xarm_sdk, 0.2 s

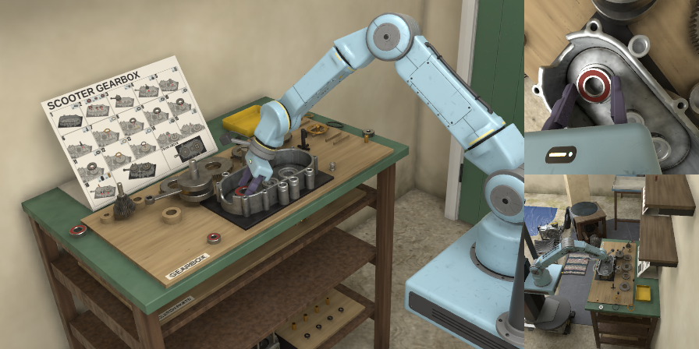R 644 245 58, 27 47 -84, 86 -51 0, 51. Camera -407 1078 847, 66 -56 -50, -68 -73 -8
arm.set_servo_cartesian([643.7, 244.5, 57.6, 179.9, -32.6, 59.7])
arm.set_gripper_position(602)

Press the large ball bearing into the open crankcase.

arm.set_servo_cartesian([643.7, 244.4, 51.9, 180.0, -32.6, 59.6])
arm.set_gripper_position(500)
